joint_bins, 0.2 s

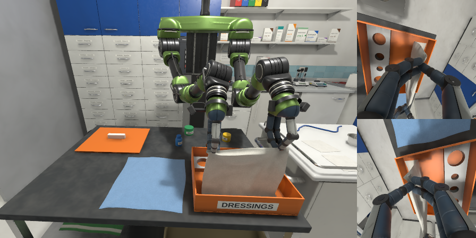R joints -19 48 72 -21 -72 -155, 785 -26 1046, 22 0 -98, -97 13 -21, 0, tips 0 -12 142, 12 -2 144, -12 -3 144. L joints -7 44 83 -11 -75 -167, 783 165 1062, 22 0 -98, 97 14 22, 0, tips 0 13 142, 12 4 144, -12 3 144. Torso joints 592. Base. Camera 1205 -123 1318, -92 -3 -39, -3 100 1

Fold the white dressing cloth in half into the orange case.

126 112 141 131 120 127 0 128 128 128 128 128 128 128 128 128 128 109 143 131 122 125 0 128 128 128 128 128 128 128 128 128 128 128 128 128
